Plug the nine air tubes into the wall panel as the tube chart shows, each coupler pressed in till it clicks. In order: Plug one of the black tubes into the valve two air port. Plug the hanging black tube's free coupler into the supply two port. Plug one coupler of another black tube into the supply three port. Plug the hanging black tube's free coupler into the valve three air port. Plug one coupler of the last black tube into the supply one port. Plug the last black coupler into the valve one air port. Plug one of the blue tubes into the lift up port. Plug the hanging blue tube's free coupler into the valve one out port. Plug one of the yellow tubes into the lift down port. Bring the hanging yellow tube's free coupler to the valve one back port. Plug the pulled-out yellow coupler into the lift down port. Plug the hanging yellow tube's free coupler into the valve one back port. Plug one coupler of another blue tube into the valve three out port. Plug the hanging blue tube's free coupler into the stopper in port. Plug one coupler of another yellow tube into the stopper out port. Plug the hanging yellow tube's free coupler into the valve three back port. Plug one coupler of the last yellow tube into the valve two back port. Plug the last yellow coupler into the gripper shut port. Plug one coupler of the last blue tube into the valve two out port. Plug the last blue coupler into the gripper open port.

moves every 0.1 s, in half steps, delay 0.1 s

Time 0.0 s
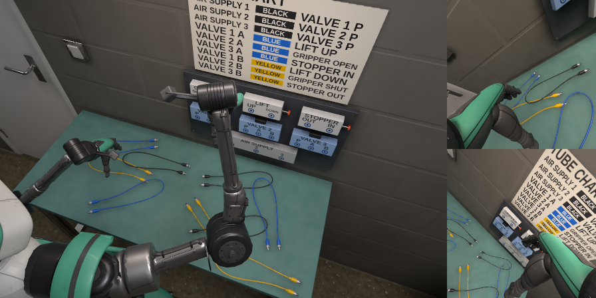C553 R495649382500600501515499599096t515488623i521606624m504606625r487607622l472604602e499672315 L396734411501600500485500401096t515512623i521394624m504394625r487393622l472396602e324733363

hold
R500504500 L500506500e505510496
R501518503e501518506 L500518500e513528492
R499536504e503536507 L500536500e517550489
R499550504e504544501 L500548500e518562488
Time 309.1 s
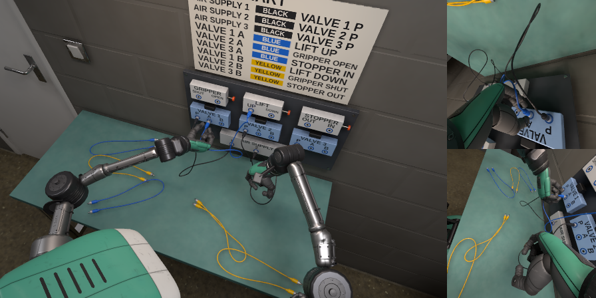C553 R526720371512595471436530571013t518527606i517566608m507544574r490540566l479539560e555694292 L480718435535500594445419521015t515468625i524438625m506438625r490459565l479461559e375714369

Lt500496500i500503500m500504500r500501501
Lt500494500i500505500m500505500
Lm500506500
Lt500495500i500505500m500506500
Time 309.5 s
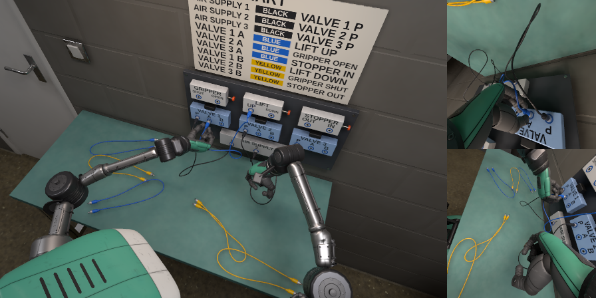C553 R526720371512595471436530571013t518527606i517566608m507544574r490540566l479539560e555694292 L480718435535500594445419521008t515464625i524441625m506442626r490460566l478461560e375714369

Lt500495500i500505500m500506500
Lt500495500i500505500m500506500
Lt500500499i499506499m500506499
Lt500498499i499502499
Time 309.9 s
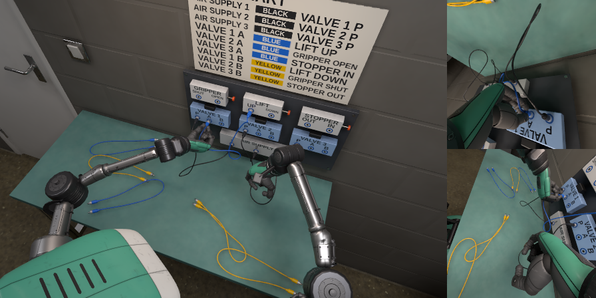C553 R526720370512595471436530571013t518527606i517566608m507544574r490540566l479539560e555694292 L480718434535500594445419521001t515462626i525445626m506447627r490460566l478461560e374714369

L501500503t501490497i499504498m500504497r500500499l501500499
L502500504t501486496i499505498m499505497r500500497l501500497
L501500506m499504497
L501500506t501490497i498505499m500502499r500500497l500500497
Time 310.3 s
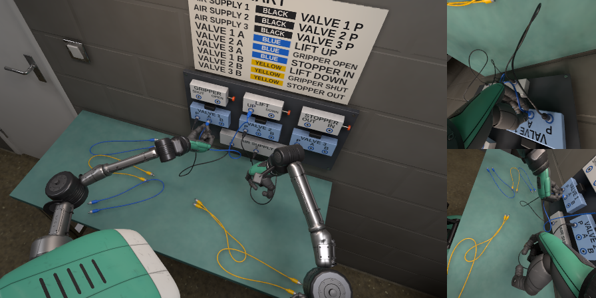C553 R526720370512595471436530571013t518527606i517566608m507544574r490540566l479539560e555694292 L480718435535500594445419521000t515461625i525446626m506451624r490460565l479461559e375714369

Lr500500497
Lr500499498l500499498
hold
Lt501489497i498507498m500503499r500499498l500499498
Lt501487496i498507497
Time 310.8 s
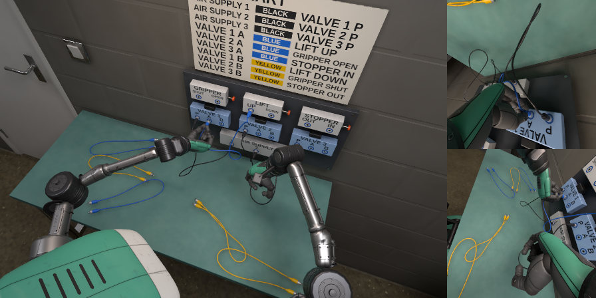C553 R526720370512595471436530571013t518527606i517566608m507544574r490540566l479539560e555694292 L480718435535500594445419521000t515460625i524445626m506451624r490459561l479460555e375714369

L502500508
L502500511t501485495i498509497m499504498r500499498l500499498
L503500514
L505500518
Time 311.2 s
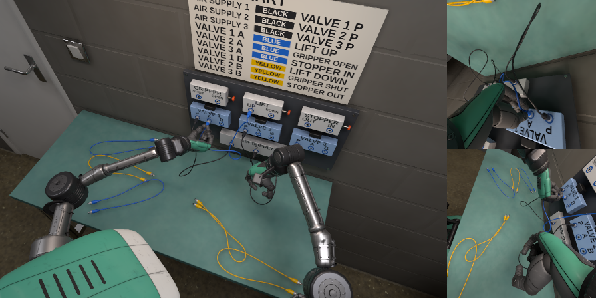C553 R526720370512595471436530571013t518527606i517566608m507544574r490540566l479539560e555694292 L480718435535500594445419521000t515459625i524445626m506451624r490458558l478459553e375714369

L506500520t502485495m500505498r499499498l500500499
L506502520
L503502517
hold
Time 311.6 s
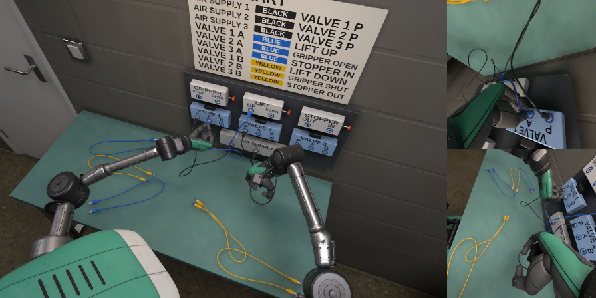C553 R526720370512595471436530571013t518527606i517566608m507544574r490540566l479539560e555694292 L481718436535500594445419521000t515459625i525446626m506451625r490457556l478458551e376714370

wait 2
L499502509
L496502502
L496502499500500500500
L497502498
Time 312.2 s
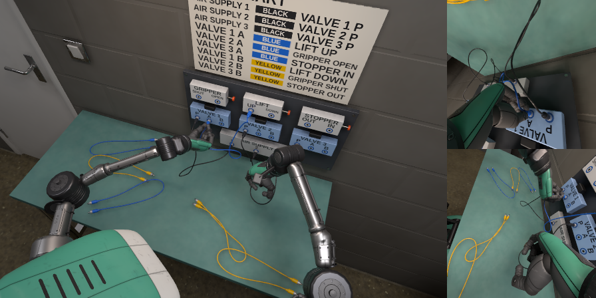C553 R526720370512595471436530571013t518527606i517566608m507544574r490540566l479539560e555694292 L480718436535500594445419521000t515459625i525446626m507451625r490457556l478458551e376714370

L497502498
hold
hold
hold
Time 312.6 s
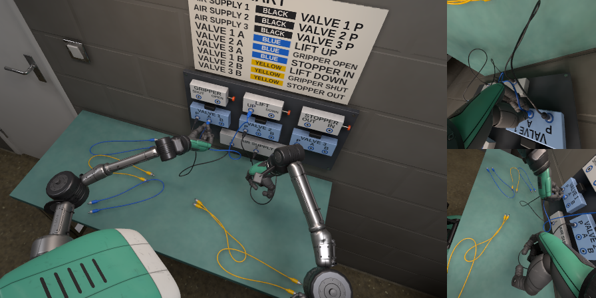C553 R526720371512595471436530571013t518527606i517566608m507544574r490540566l479539560e555694292 L480718435535500594445419521000t515459625i525445627m507451625r490457556l478458551e375714370

hold
R509506494503510502500 Lt501487495i498507497m499503498
R518512488506520506500e519508464 Lt501499498i500496500m500494500r500500503l500500501
R525518483506528509500e523510450 L496500495t500512499i499489499m501482502r500502508l501502506e496494499
R529520481507532512500 L495500490t500516500i500490499m500485501r500501506l501502507e491492499
